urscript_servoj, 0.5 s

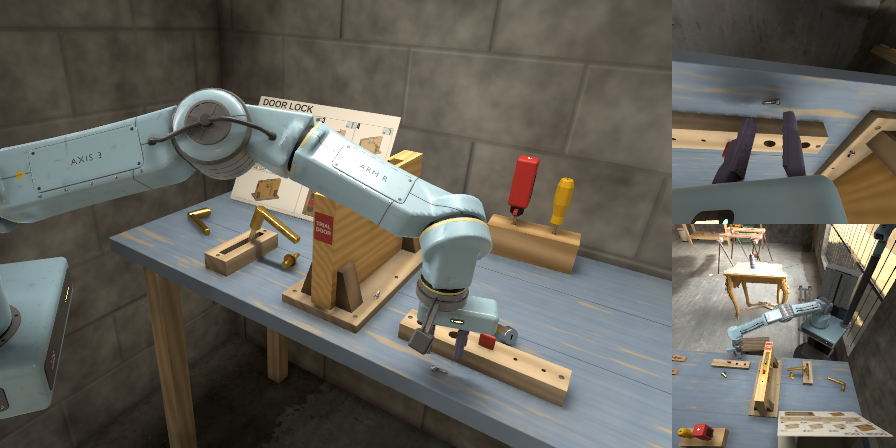R joints 10 68 -36 52 -116 -82 108, 704 -256 51, 5 7 -100, -81 58 0, 32. Torso joints 481. Base. Camera 353 -684 486, 36 83 -42, 92 -38 5
servoj([0.1671, 1.1955, -0.6303, 0.9072, -2.0162, -1.4268, 1.8790])
rq_move(141)
set_torso([0.481])
set_base([0.000, 0.000, 0.0000])

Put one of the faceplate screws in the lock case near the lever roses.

servoj([0.1173, 1.0703, -0.6170, 1.2037, -1.9887, -1.1535, 1.4148])
rq_move(170)
